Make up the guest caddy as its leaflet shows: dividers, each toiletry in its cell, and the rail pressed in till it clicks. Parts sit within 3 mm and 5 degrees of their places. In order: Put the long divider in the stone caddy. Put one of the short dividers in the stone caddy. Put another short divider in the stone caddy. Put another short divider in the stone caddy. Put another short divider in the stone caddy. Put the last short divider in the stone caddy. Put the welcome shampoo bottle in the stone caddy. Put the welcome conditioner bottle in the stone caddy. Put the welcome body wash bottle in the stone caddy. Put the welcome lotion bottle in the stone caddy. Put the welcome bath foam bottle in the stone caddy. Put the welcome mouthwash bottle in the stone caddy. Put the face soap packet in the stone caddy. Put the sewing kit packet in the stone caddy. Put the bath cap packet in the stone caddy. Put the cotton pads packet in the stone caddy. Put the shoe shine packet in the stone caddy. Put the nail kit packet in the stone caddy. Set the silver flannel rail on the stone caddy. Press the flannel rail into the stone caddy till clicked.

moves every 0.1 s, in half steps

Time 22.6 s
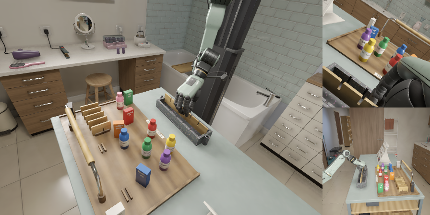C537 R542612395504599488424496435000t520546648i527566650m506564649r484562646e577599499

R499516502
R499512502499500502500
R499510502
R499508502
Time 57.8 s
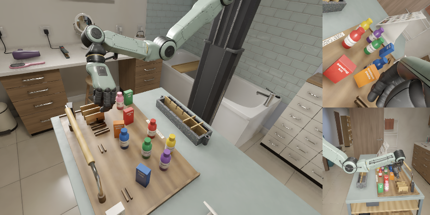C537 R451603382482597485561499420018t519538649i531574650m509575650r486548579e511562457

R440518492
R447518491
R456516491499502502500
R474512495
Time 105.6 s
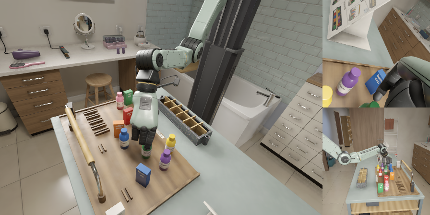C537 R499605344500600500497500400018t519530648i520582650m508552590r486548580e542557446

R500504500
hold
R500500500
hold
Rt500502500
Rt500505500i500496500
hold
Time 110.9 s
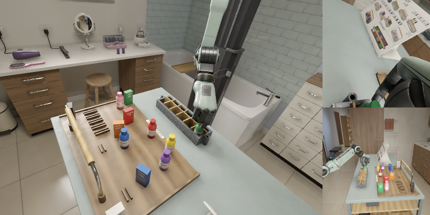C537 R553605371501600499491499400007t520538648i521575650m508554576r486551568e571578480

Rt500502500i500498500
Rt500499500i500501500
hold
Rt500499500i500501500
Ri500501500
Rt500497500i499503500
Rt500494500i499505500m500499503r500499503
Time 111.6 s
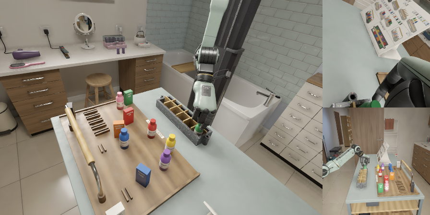C537 R553605371501600499491499400010t520536649i521577650m508554576r486551568e571578480

Rm500497505r500498507
Rt500496500m500499508r500497508
Ri500501500m500500505r500498508
Rm500500503
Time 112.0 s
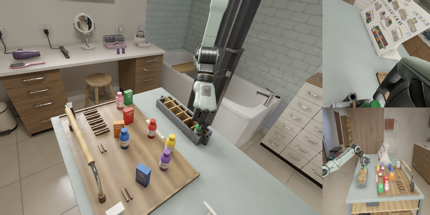C537 R553605371501600499491499400018t519530649i520582650m508552582r486549575e571578480

Rm500500503r500500503
hold
Rm500500503
Rm500500503r500500501
hold
R500498500m500501502
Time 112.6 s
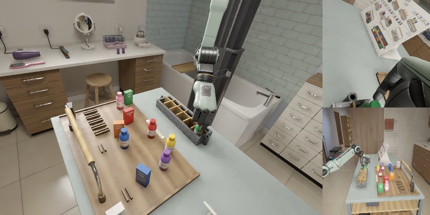C537 R553605371501600499491499400018t519530648i520583650m508551588r486548580e571578480

R500484500m500501502
R498472499
R488472492
R474476484500502500500
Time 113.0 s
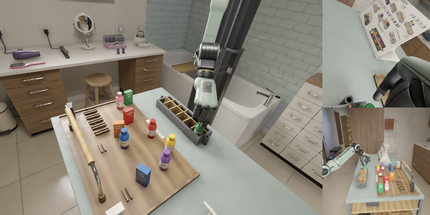C537 R552600371501600499491499400019t519530648i520583650m508552590r486548580e570577478

R452484469502504501500
R430488457502506501500
R420490450502508501500
R419492446499510502500
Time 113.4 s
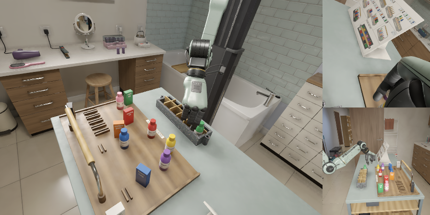C537 R538598362501600500487500401019t519530648i520583650m508552590r486548580e564574467

R425494448499510502500
R435498455499508502500
R452504465499506502500
R467506476499504502500
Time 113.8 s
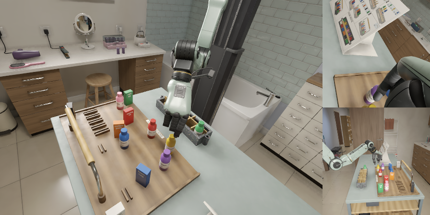C537 R523597352501600500481501402019t519530648i520583650m508552590r486548580e557568456

R483504488
hold
hold
hold
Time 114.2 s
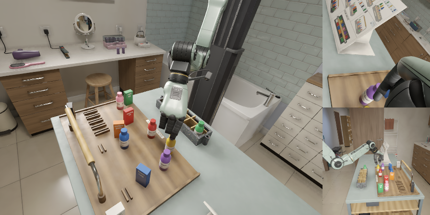C537 R521598350500600500480500402019t519530648i520583650m508552590r486548580e556567455

R502514501
R502526501499500502500
R502530501
R500526500
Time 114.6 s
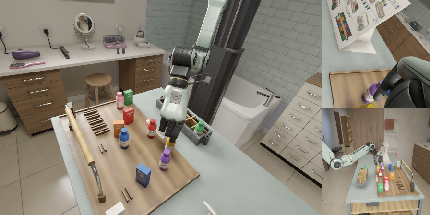C537 R521602350500600500480500402019t519530648i520583650m508552590r486548580e557568456

R500520500
R500512500
R500506500
hold
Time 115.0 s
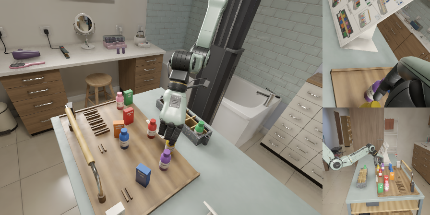C537 R521606350500600500480500402019t519530648i520583650m508552590r486548580e557569457

hold
hold
Rt500503500i500496500
Rt500504500i500495500
Rt500504500i500495500
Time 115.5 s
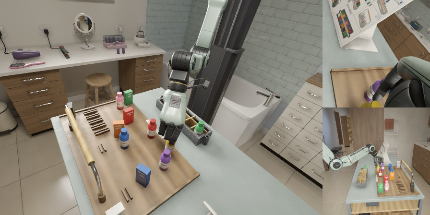C537 R521606350500600500480500402014t520533648i520579650m508552590r486548580e557569457

Rt500504500i501494500
Rt500504500i501495500
Ri501494500
Rt500499500i500498500
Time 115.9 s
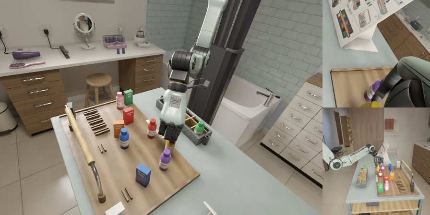C537 R521605350500600500480500402009t520535649i521575651m508552590r486548580e557569457

Rt500504499i500495498m500500499r500500499
Rt501508498i501492497m500499496r500500496
Rt501511497i501491497
Rm500500496r500500496
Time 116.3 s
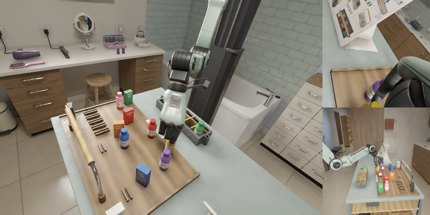C537 R521606350500600500480500402008t520536648i521573650m508552587r486548577e557569457

Rm500500496r500500497
Ri502491498m500500496r500500497
Rm500500496r500501497
Rm500500496r500501497
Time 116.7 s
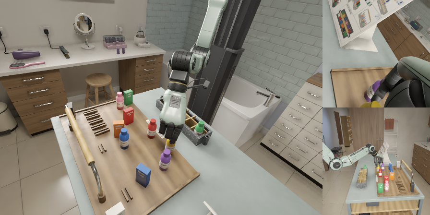C537 R521606350500600500480500402007t520536648i522574650m508552581r486549572e557569457

R499488502
R501470503i501490497m500500496r500501497
R509454513
R522446534
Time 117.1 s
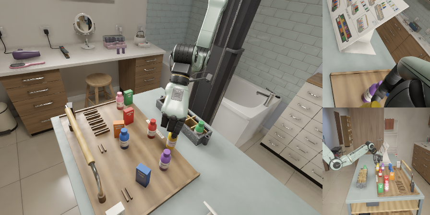C537 R523598352499600499480499402007t520536648i522574650m508552577r486550569e557569457

R532450554503502499500m500502499r500501498
R545458571
R554470580503504497500
R557480581503506499500
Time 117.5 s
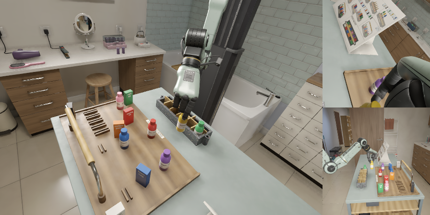C537 R531590366500600500478500402008t520536648i522574650m508554576r486551567e563573467

R557486572501506498500
R556490561501504498500
R548496544
R534504527503502499500
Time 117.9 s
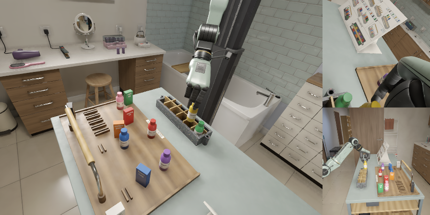C537 R544588380500600499475499403008t520536648i522573650m508554576r486551567e570578479

R518506513
hold
hold
hold
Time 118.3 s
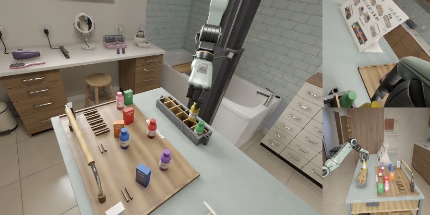C537 R546588381500600500474500403008t520536648i522574650m508554576r486551567e571578481

R500512500497500501500
R498524499
R499524502497500501500
R500518500
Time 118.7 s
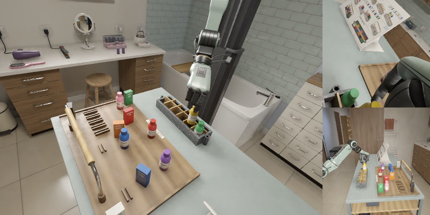C537 R545593381499600498474498403008t520536648i522573650m508554576r486551567e572579483

R502526501
R502538501
R502544501
R500544500
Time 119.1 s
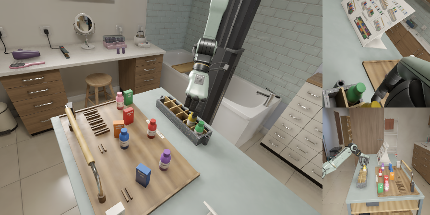C537 R546601381499600498474498403008t520536648i522574650m508554576r486551567e573579487

R499534502
R499520502
R500508500
hold
hold
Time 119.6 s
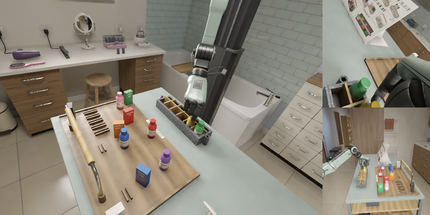C537 R546605381499600498474498403008t520536648i522573650m508554576r486551567e574579489

Rt501505499i500495499
Rt501500500i500499500
Rt500499500i500501500
hold
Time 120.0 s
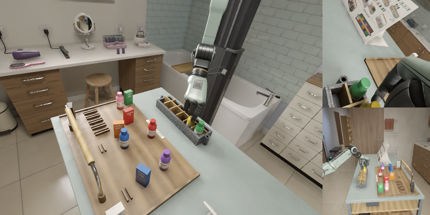C537 R546605381499600498474498403011t520535648i521575650m508554576r486551567e574579489

Rt500499500i500501500
Ri500501500
Rt500495500i500506500m500500501r500500501
Rt500493500i499508500m500501504r500498506
Rt500495500m500499508r500497508
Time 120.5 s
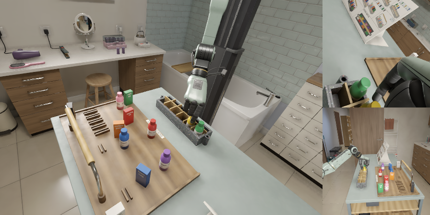C537 R546605381499600498474498403020t520529648i521581650m508554579r486549571e574579489

Rt500499500m500500507r500498508
Rm499500505r500500506
Rr500500504
Rm500500503
hold
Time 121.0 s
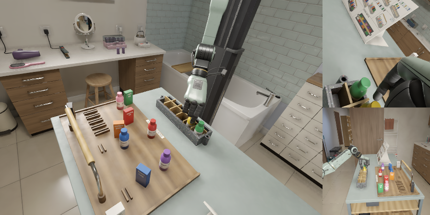C537 R546605381499600498474498403020t520529648i520584651m508554586r486548579e574579489

Rm500500502r500500501
Rm500500502
Rm500499502
R500492500
R500478500m500499501
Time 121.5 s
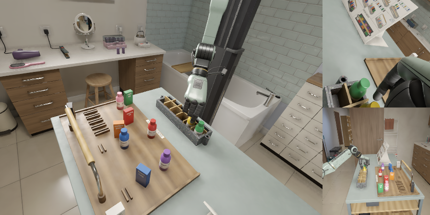C537 R546604381499600498474498403020t520529648i520584651m508553589r486548580e573579489

R493470497
R478472490
R456478482
R432484471
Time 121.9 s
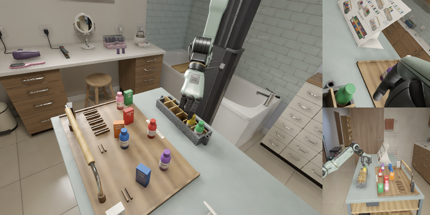C537 R538598378499600498474498403020t520529648i520584651m508552589r486548580e571579484

R417488464500502500500
R409490463
R407492462500502500500
R407492462500504500500
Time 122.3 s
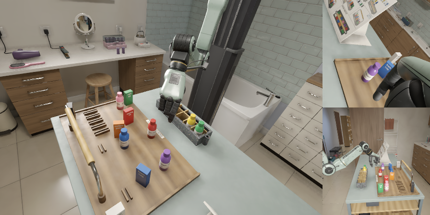C537 R518596369500600498473499404020t520529648i520584651m508552589r486548580e561575471

R408496460499506502500
R408500460499506502500
R408502460502508501500
R407502462502508501500
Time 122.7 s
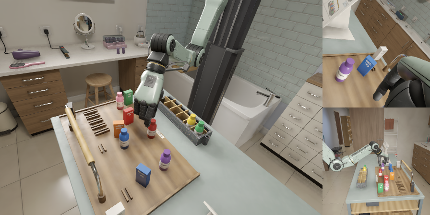C537 R497596361501600500468500405020t520529648i520584651m508552589r486548580e550568460

R410504466499508502500
R414504467499508502500
R429504472
R450504479
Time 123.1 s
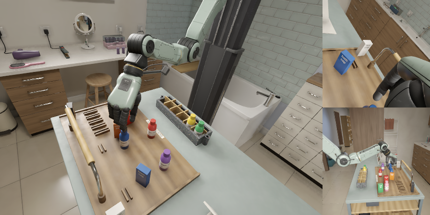C537 R480597354501600501464501407020t520529648i520584651m508552589r486548580e538559450

R472504489499502502500
hold
R500500500
hold
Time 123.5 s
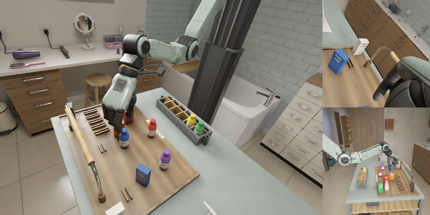C537 R477598353501600500464501407020t520529648i520584651m508552589r486548580e536557449

hold
hold
hold
R501500498
hold
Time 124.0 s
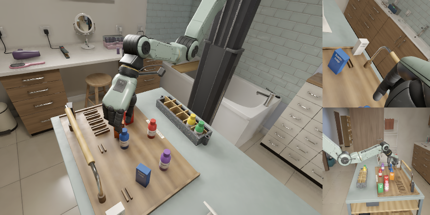C537 R478598353500600500463500407020t520529648i520584651m508552589r486548580e536557449

hold
hold
R500512500
R500526500
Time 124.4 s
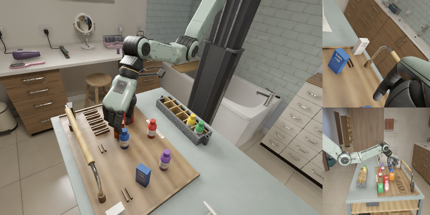C537 R478600353500600500463500407020t520529648i520584651m508552589r486548580e536557449

R500530500
R500526500499500502500
R500520500
R500512500
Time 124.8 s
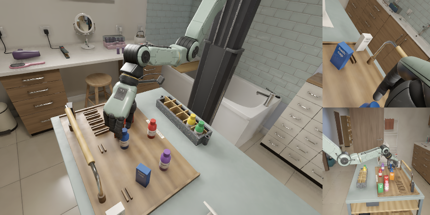C537 R477605353500600500463500407020t520529648i520584651m508552589r486548580e537558450

hold
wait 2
Rt500503500i500495499
Rt500504500i500493499
Ri500494500
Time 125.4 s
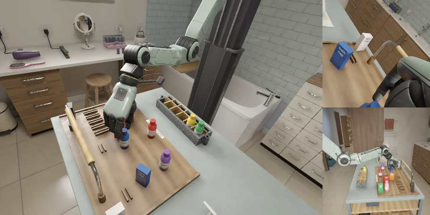C537 R477605353500600500463500407015t520531648i521580650m508552589r486548580e537558450

Rt499503500i500496500
Rt499503500i500496500
Rt500503500i501495500
Rt500504500
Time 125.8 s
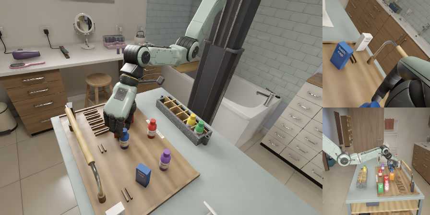C537 R477605353500600500463500407010t519535648i521575650m508552589r486548580e537558450

Rt501500500i500499500
Rt500504499i500496498m500500499r500500499
Rt501508498i501492497m500500496r500500496
Rt501510497i502491497
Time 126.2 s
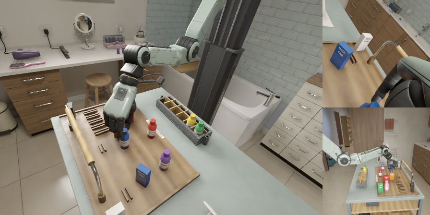C537 R477605353500600500463500407008t519535648i521573650m508553588r486548578e537558450

Rt501509498i501492498m500500496r500500496
Rt501509498m500500496r500500497
Ri501491498m500500496r500500497
Rm500500496r500501497
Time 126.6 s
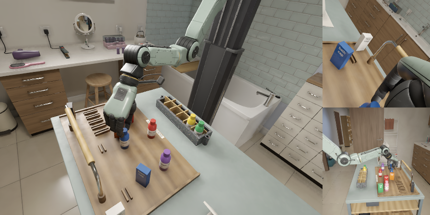C537 R477605353500600500463500407008t519536648i521573650m508553583r486548574e537558450

Rm500500496r500501497
hold
R502488501m500500497r500501497
R502468501
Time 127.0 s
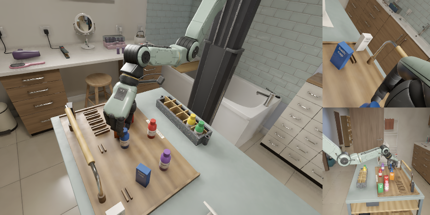C537 R478605353500600500463500407008t519536648i521573650m508553579r486549571e537558450

R506444507m500501497r500501498
R512420517500502500500
R525414531r500502499
R542422548
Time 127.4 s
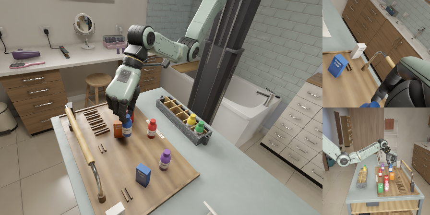C537 R481589356499600499463499407008t519536648i521573650m508554576r486551568e538559451

R555442563501502498500
R564462571
R574480574503502497500
R581494568503502497500
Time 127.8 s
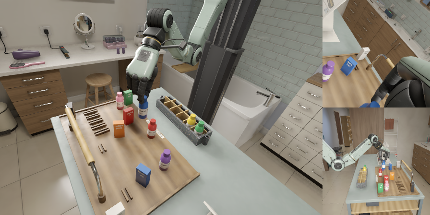C537 R495579371499600499461498408008t519536648i521573650m508554576r486552568e547567460

R590506554
R596518540503502497500
R600524531
R600526532501502498500
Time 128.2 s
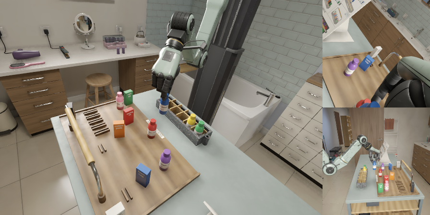C537 R515582381500600499460499409008t519536648i521573650m508554576r486552568e560574471

R595526537501504498500
R588522538
R573520533
R553518524
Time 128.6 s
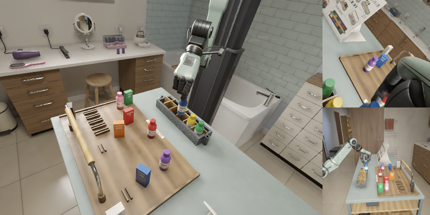C537 R535587389500600499458499409008t519536648i521573650m508554576r486552568e571579485

R529512513
R511504505
hold
hold
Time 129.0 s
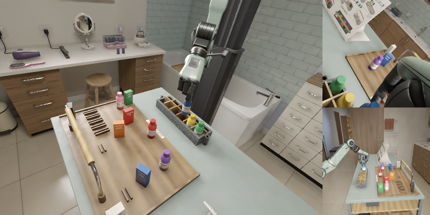C537 R539588391500600500458500409008t519536648i521573650m508554576r486552568e572579488

R498512499500500500500
R496524498499500502500
R496522498
R498518499
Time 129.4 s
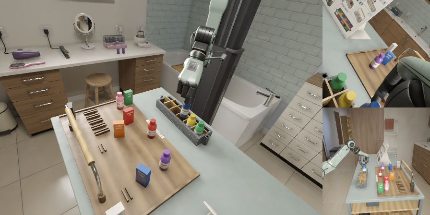C537 R538592391500600499458499409008t519536648i521573650m508554576r486552568e573579490

R502526501
R501536503
R501544503
R500544500
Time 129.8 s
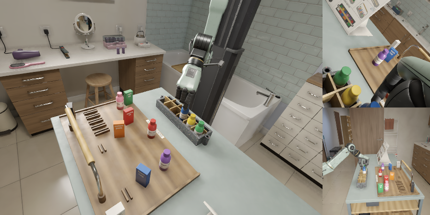C537 R538600391500600500458500409008t519536648i521573650m508554576r486552568e574580493

R500534500
R500520500
R500510500
hold
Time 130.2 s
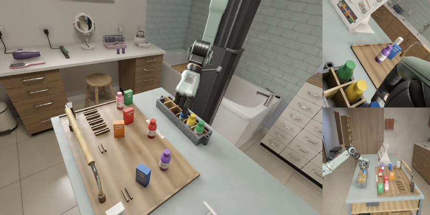C537 R538605391500600499458499409008t519536648i521573650m508554576r486552568e575580495

hold
Rt501505499i501496499
Rt501500500i500499500
Rt500499500i500501500
hold
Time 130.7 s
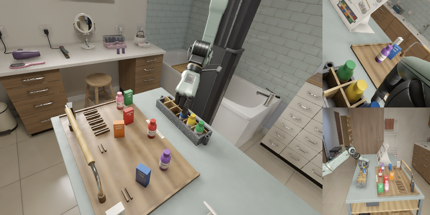C537 R538605391500600499458499409010t520534649i521573650m508554576r486552568e575580496

Rt500499500i500501500
Ri500501500
Rt500495500i499506500m500500501r500500501
Rt500494500i499508500m500500502r500498505
Rm500499509r500499506
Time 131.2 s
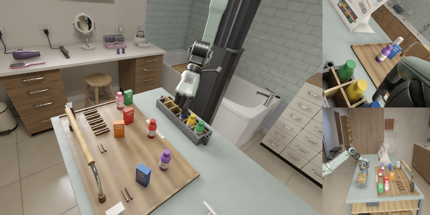C537 R538605391500600499458499409019t519529649i520581650m508554577r486551571e575580496

Rt500499500m500500507r500499506
Rt500501500m499500507r500499506
Rm499501504r500498505
Rr500498504
